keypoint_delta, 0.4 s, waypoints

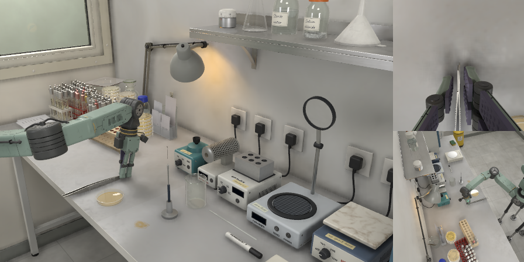R -273 671 1276, -16 98 -13, 65 1 -76, 13. Camera 1494, 0 37 93, 100 0 0

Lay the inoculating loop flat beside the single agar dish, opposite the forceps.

R500496500498501504504501497
